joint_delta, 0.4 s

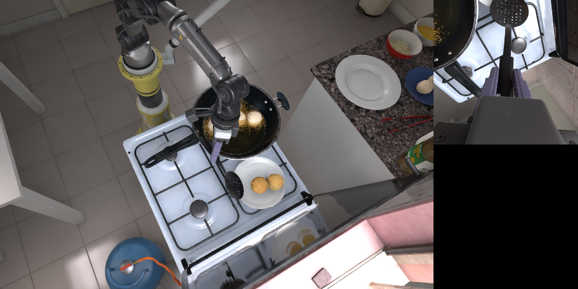R joints -30 23 21 54 -16 75 -47, 501 212 259, 23 -18 -96, 95 -15 25, 22. Camera 784 139 1008, -38 11 -92, 16 99 5

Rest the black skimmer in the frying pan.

R511440510539535484536478
